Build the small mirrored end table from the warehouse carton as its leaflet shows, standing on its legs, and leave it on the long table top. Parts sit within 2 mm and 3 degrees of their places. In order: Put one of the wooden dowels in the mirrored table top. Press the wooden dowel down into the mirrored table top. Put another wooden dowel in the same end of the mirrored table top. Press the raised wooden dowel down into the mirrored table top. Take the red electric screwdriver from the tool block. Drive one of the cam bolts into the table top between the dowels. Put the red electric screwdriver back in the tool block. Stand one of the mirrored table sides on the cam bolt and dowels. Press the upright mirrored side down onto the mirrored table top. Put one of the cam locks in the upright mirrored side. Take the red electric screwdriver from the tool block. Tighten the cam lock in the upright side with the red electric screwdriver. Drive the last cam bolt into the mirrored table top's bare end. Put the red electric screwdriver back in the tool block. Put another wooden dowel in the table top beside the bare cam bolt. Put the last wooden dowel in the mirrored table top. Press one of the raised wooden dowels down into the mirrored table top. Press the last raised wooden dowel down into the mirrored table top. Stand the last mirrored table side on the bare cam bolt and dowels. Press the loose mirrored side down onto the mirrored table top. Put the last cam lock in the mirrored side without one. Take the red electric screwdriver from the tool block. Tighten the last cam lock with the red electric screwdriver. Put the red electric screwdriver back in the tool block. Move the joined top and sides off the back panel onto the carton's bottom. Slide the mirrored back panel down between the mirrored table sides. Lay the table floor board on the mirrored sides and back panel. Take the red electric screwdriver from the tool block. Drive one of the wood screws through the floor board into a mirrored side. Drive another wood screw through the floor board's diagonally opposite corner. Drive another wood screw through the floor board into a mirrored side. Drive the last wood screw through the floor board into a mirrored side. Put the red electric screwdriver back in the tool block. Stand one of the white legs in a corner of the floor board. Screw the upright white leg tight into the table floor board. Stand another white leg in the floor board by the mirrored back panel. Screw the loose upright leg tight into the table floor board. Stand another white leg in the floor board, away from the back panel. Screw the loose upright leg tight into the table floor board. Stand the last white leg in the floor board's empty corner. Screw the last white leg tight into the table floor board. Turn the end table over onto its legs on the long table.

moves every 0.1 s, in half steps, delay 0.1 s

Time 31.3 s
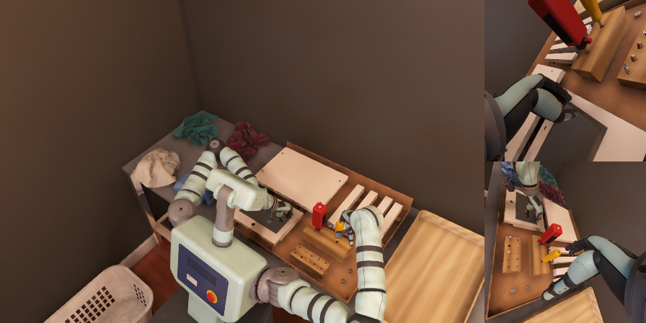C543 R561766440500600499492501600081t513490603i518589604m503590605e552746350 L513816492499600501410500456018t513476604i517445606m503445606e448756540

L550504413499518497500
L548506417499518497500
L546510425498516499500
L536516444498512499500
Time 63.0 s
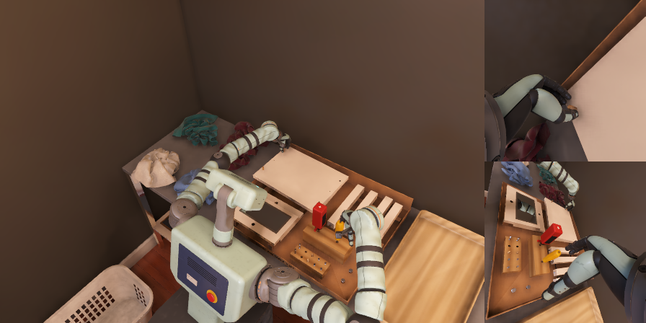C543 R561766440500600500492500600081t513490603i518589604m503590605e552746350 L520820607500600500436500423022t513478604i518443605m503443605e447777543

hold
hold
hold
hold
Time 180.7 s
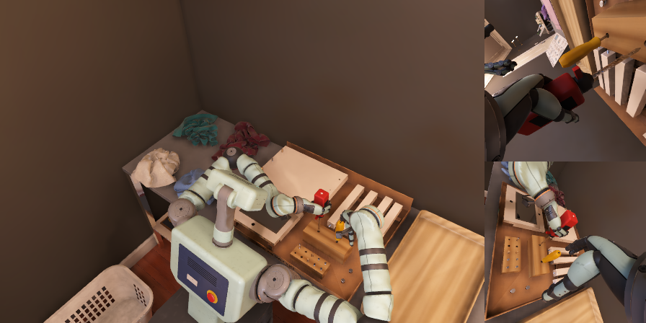C543 R561766441500600500491500600081t513489603i517589604m504590605e560754353 L551784488562533572423504564017t509483607i519448602m504459599e463759530

L496514500
L496516500
L496516500
L496512498
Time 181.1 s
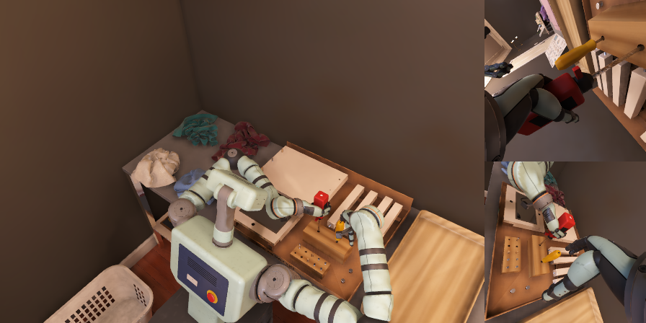C543 R561766441500600500491500600081t513489603i517589604m504590605e560754353 L551788488562533572423504564017t509483607i519448602m504459599e464762531

L496504498
hold
hold
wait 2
L496498500
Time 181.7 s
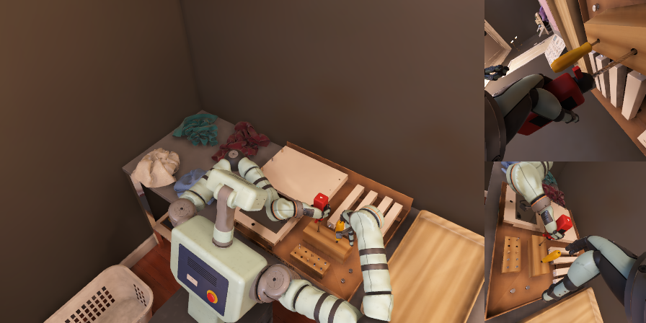C543 R561766441500600500491500600081t513489603i517589604m504590605e560754353 L551790488562533572423504564017t509483607i519448602m504459599e464763531

L496508500
L496520498
L496532498e504522500
L496540498e504526500
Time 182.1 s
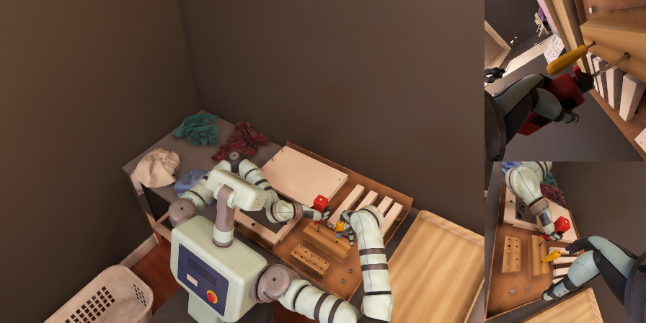C543 R561766441500600500491500600081t513489603i517589604m504590605e560754353 L551794488562533572423504564017t509483607i519448602m504459599e465765531

L496538498e504528500
L496528500e503522499
L496516500
L496506498
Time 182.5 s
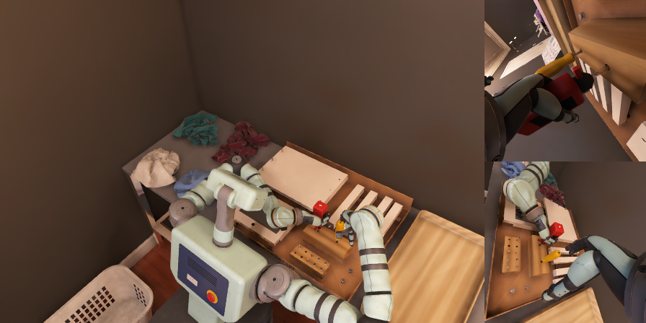C543 R561766441500600500491500600081t513489603i517589604m504590605e560754353 L551802488562533572423504564017t510483607i519448602m504459599e465771531

L496502498
hold
hold
hold
hold
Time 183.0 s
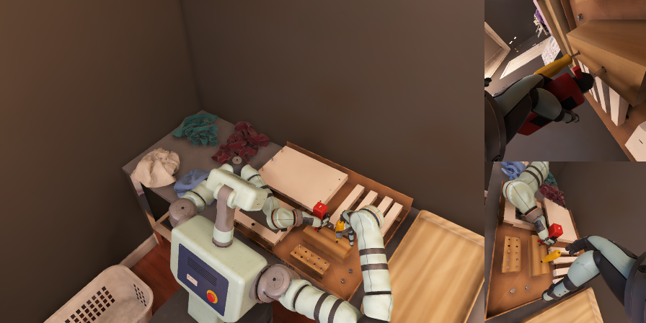C543 R561766441500600500491500600081t513489603i517589604m504590605e560754353 L551803488562533572423503564017t510483607i519448602m504459599e466772531

Lt501485499i499515495m501510494
L497496501500500500500t500496500i500505499m500503499
Lt500501500i499500500m500499500
Li499500499
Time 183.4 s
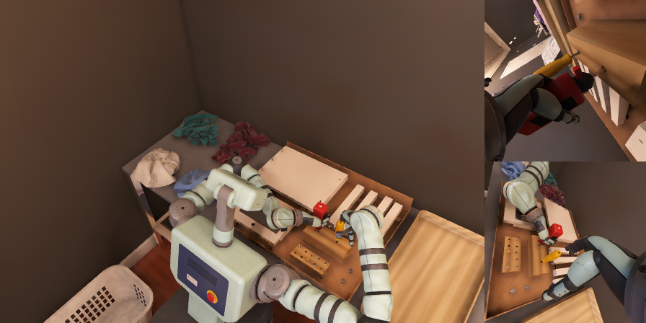C543 R561766441500600500491500600081t513489603i517589604m504590605e560754353 L551803488562532572423503564021t510485607i520446603m503457600e465772531

L496496498t500501500i500501500m500500499
Lt500501500i500500499m500500499
Lt501503499i500495501m500494501
Lt502506497i499485502m500482503
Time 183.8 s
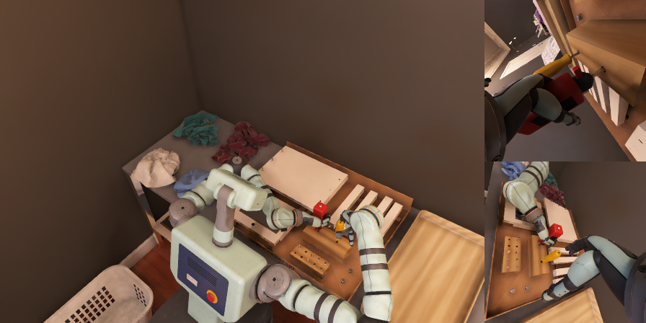C543 R561766441500600500491500600081t513489603i517589604m504590605e560754353 L551803488562532572423503564027t510488607i519443603m503454600e465772531

Lt503508496i499475502m500475504
Lt503511497i499474500m500472503
Lt501511500i499484500m500479502
Li500493500m500489501
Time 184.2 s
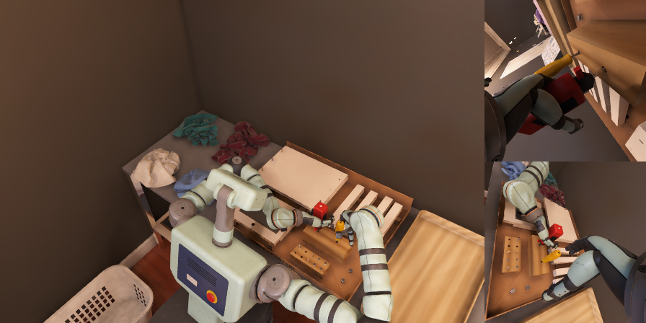C543 R561766441500600500491500600081t513489603i517589604m504590605e560754353 L551803488562533572423503564063t513497603i518416605m503426605e466772531

Lt500503501i500500501
Li500503501
Li500504500
Li500504500
Li500504500
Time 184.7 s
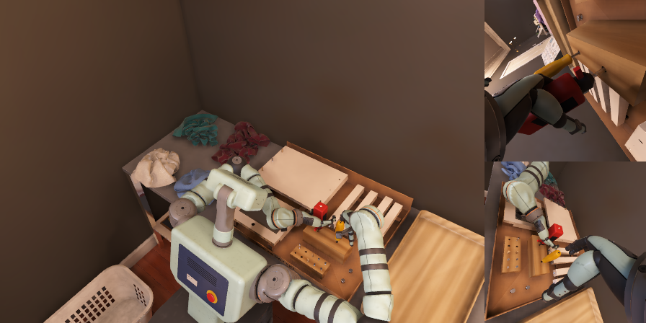C543 R561766441500600500491500600081t513489603i517589604m504590605e560754353 L551803488562533572423503564072t513502605i518416606m503420605e465772531

Li500502500
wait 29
L494494495
L487490489
L478482480
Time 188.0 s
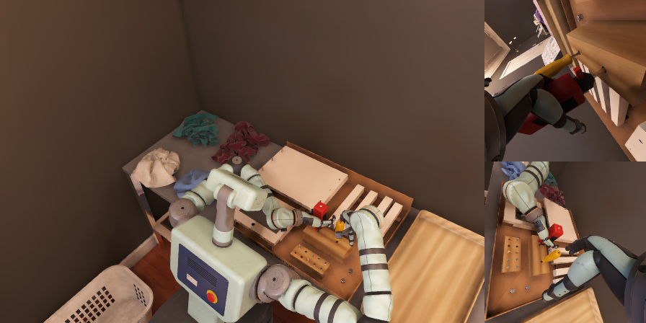C543 R561766441500600500491500600081t513489603i517589604m504590605e560754353 L550803488562533572423503564070t513502605i518419606m503420605e466772531

L472474471
L466462465
L463454466e507476490
L475468479e505480494
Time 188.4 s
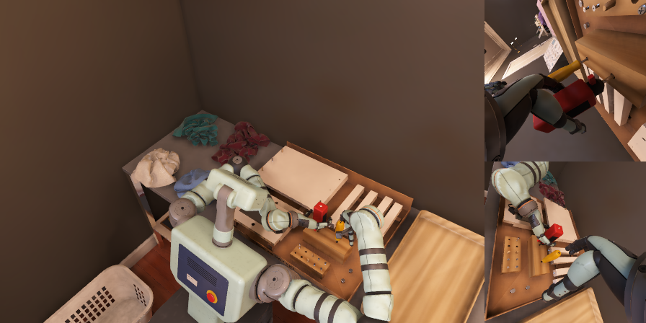C543 R561766441500600500491500600081t513489603i517589604m504590605e560754353 L545798482562533572424503564070t513502605i518419606m503420605e467770530

hold
L498496499
hold
hold
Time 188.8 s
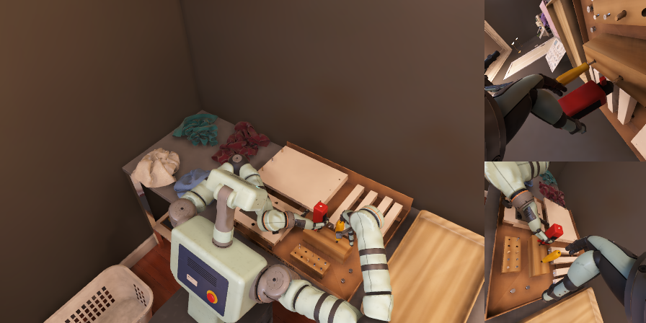C543 R561766441500600500491500600081t513489603i517589604m504590605e560754353 L542794479562533572423503564070t513502605i518419606m503420605e468768529

Rt500509502i500492501m500496500 L464490496t500497500i500502500m500503500
Rt500511502i500491501m500495500 L433488496t500492500i500508500m500509500
Ri500492501m500495500 L420500512497496501500t500489500i500511500m500512500
Rt500506500i500494500m500495500 L420512527496490504500t500489500i500511500m500510500e465510530
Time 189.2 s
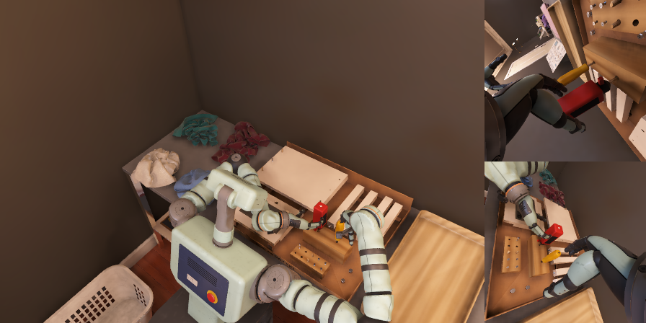C543 R561766441500600500491500600074t513497605i517581605m504586605e560754353 L533793479562533572423504564060t513497605i518424606m503425605e464769532

Rt500504500i500494500m500495500 L437516533489480513500t500494500i500503500m500502500e474504521
Rt500504500i501495500m500495500 L454512533481470520500t501476496i500515498m500508498e489498508
Rt500505500i501494500m500495500 L469508531477462524500t500499500i500502500m500502500e501486498
Ri500494500m500495500 L477504529473458527500t501486497i500511498m500507499e504470491
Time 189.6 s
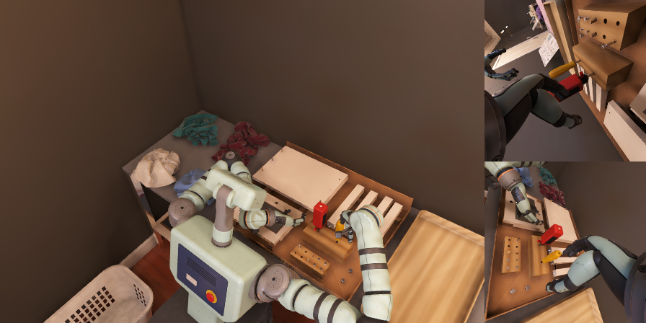C543 R561766441500600500491500600063t513502605i517575605m504581605e559754353 L521797485549544576415502553041t513486605i518433605m503432605e460769535

Rt500504500i500494500m500495500 L482502527472454529500t499509501i500495501m500498501
R493498501t500504500i500495500m500495500 L481504529472454529500i500496500
R485502508496502500500t500504500i500495500m500495500 L482504531472456529500
R471506517491506500500t500504500i500495500m500495500 L483504534471456528500
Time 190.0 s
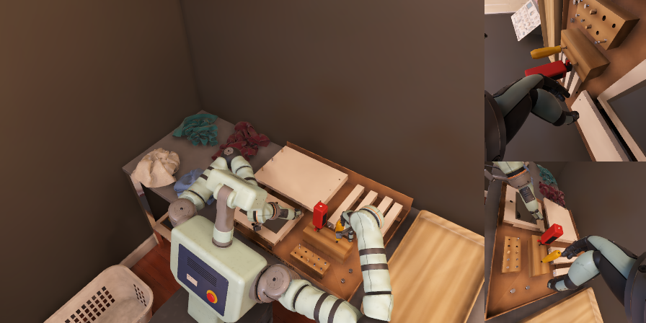C543 R561766441500600500491500600052t513507605i518568605m504575605e560754353 L516799492512566574403490524036t513484604i518436605m503434605e461760533

R450516529489508499500t500504500i500495500m500495500 L485504535471456528500i500499500
R431524540486510497500t500504500i500495500m500495500 L486504538472456529500
R420528545485512499500t500504500i500495500m500495500 L488506538472456529500
R415530549486514497500t500504500i500496500m500495500 L489506541472456529500
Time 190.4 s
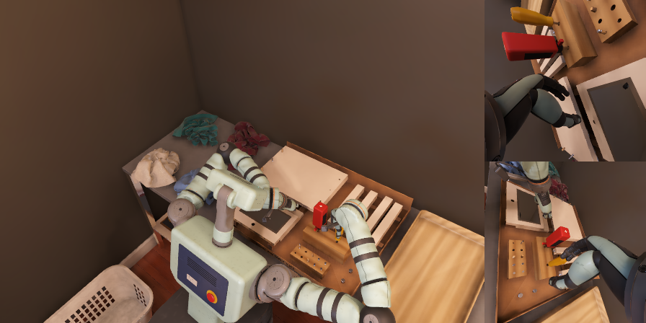C543 R551770447501600491497509600042t513512605i518562605m504569605e564750360 L512801499473579556404471495042t512488605i518434605m503433605e457754533

R414532551488514496500t500504500i500496500m500495500e524456592 L491508545473458527500e491508509
R414532551493512496500t500504500i500496500m500495500 L492508547473458527500e493514510
R414534551495510497500t500504500i500496500m500495500 L491508549473456527500
R416534552496510498500t500505500i500495500m500495500 L494508553473456527500
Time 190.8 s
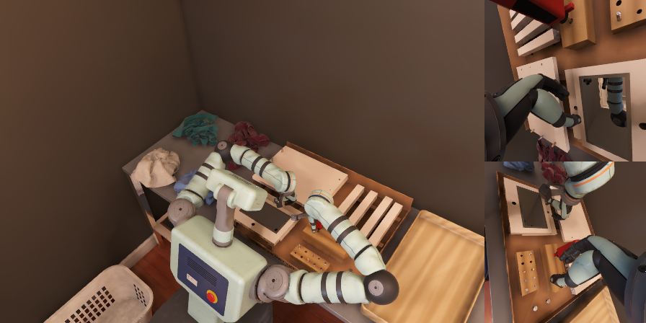C543 R533778458502598481508519598031t513516605i518557605m504563605e569741380 L509804508442578524419448474042t512488605i518434605m503433605e455754535

R418534553499510497500t500505500i500495500m500495500 L497510555474460525500
R420536554501508498500t500505500i500495500m500495500 L498510553475464523500
R420538554503506499500t500505500i500495500m500495500 L499506542482472518500
R420536554504506500500t500505500i500495500m500495500 L500502527490482511500
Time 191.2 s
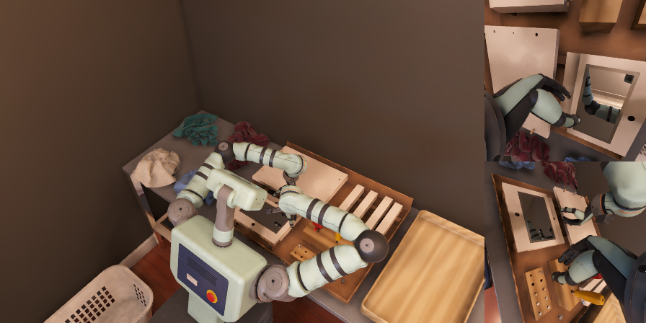C543 R514788471503598478516521596019t513522605i518551605m504556605e564730412 L509806520425564484444425465042t512488605i518434605m503433605e456756535

R421536555506506501500t500505500i500495500m500495500 L499498511496492504500
R422538553507506504500t500505500i500495500m500495500
R423540551507504504500t500505500i500495500m500495500
R423540551508502506500t500506500i500496500m500495500
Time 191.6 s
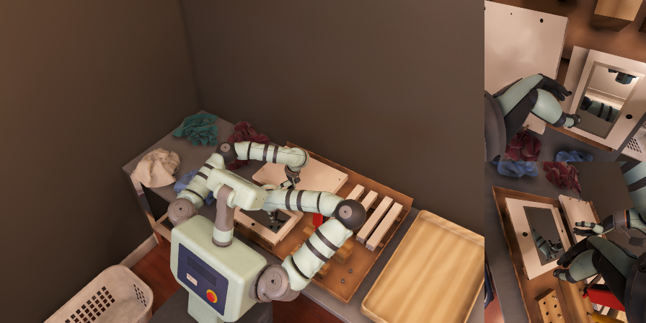C543 R496797483501598481521518596007t513528605i518545606m504550605e552728435 L509806522424561478448422464042t512488605i518434605m503433605e457756535

R423540551509502509500t500506500m500495500
R424540549508502511500t500506500m500494500 L498498499
R430542541508500511500t500503499i500498499m500499499
R442544531508500511500t501516494i499490496m500495497
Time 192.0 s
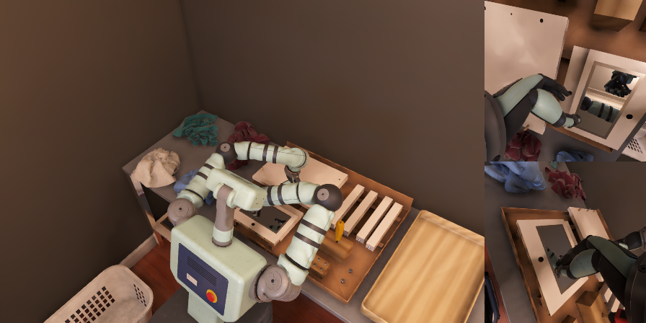C543 R481805493496599485521515597000t513533605i518543606m504545606e542732449 L509807522424561478448422464042t512488605i518434605m503433605e457756535

R463542522t504532482i497478488m500489494
R480538513504500504500t504527486i498482491m500491496
R491528505t503516492i498488494m499495498
R498518499t502506497i499495498m498499499
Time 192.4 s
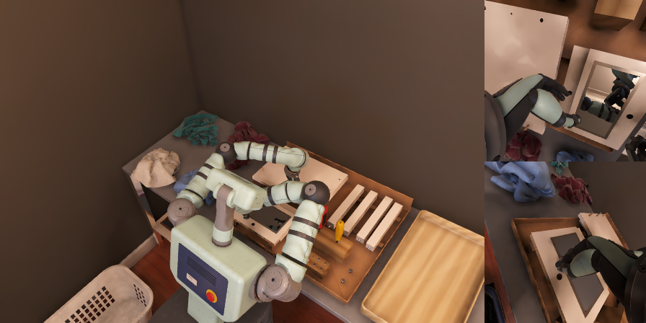C543 R472816498491599489520513597000t511539603i518540605m504542604e536740458 L508807522424561478448422464042t512488605i518434605m503433605e456756535

R501508498t501498500i501500500m500501501
Rm500502501
hold
hold
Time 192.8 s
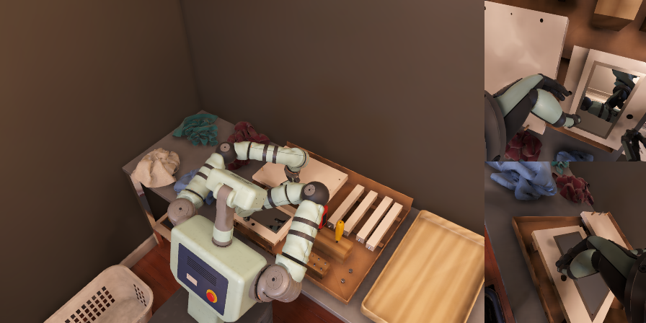C543 R472818498491599489520512597000t511536603i519542605m503543605e536741459 L508807522424561478448422464042t512488605i518434605m503433605e456756535

hold
Rm500499500
hold
R502498496 L500498496
hold
Rm501499499
L499496497
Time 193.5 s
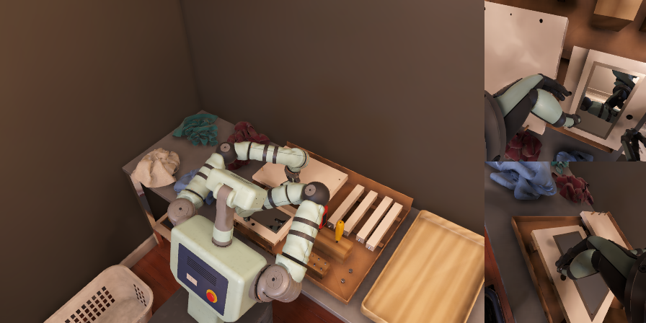C543 R472818498491599489520512597000t511536603i519542605m503543605e536741459 L509807522424561478448422464042t512488605i518434605m503433605e457756535

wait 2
R499502497
R499510497
R498516499
R498518499
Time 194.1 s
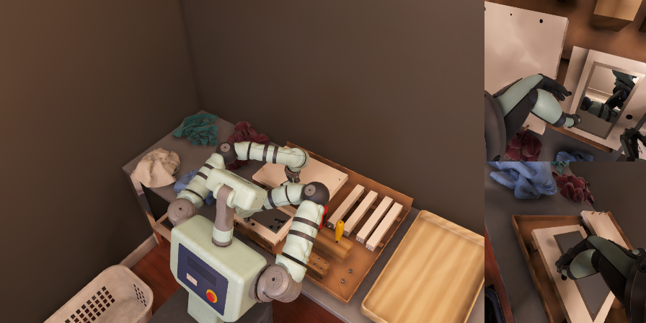C543 R472819498491599489520512597000t511536603i519542605m504543605e536741459 L509807522424561478448422464042t512488605i518434605m503433605e457756535

R499514497
R497510496 L499498497
R497508496t501502500 L496504494
R498508495i499498499 L493512492500498500500
